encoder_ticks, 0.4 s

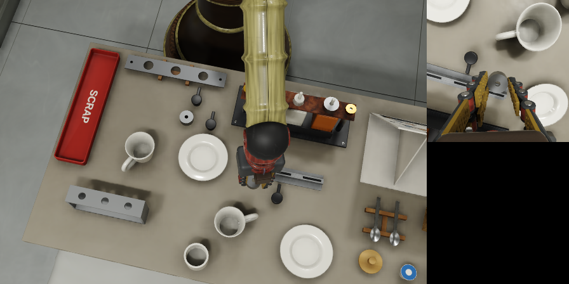R joints -38 55 15 55 0 55 -4, 640 479 87, -1 -1 -100, 67 -74 0, 34. Torso joints 255. Camera 965 582 1221, -29 -19 -94, -57 82 0
1614,2675,2214,2676,2048,2677,1999,34,255

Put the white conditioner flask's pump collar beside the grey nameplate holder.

1614,2713,2229,2662,2051,2630,2228,28,255
